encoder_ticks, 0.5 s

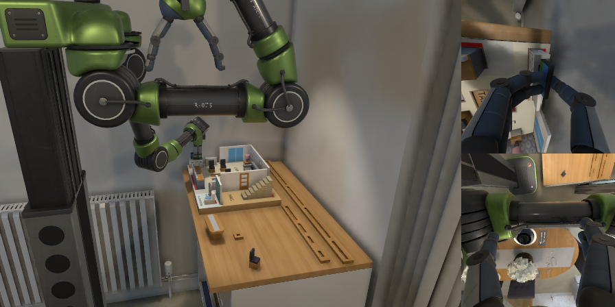R joints 4 80 131 3 109 -2, 243 -238 1540, 0 0 -100, 100 0 0, 126, tips 0 -75 146, 12 74 147, -12 74 147. L joints 49 11 91 -39 -59 -133, 377 691 951, 0 28 -96, 1 96 28, 3, tips 0 23 147, 12 3 136, -12 3 136. Torso joints 736. Base. Camera 169 -982 1636, 21 90 -37, 97 -22 1
2099,2961,3539,2082,3286,2020,126,0,-75,146,12,74,147,-12,74,147,2608,2169,3082,1609,1373,537,3,0,23,147,12,3,136,-12,3,136,736,0,0,2048

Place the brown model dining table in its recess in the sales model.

2099,2961,3540,2083,3285,2020,126,0,-75,146,12,74,147,-12,74,147,2605,2164,3169,1663,1306,458,54,0,45,145,12,-34,146,-12,-34,146,736,0,0,2048
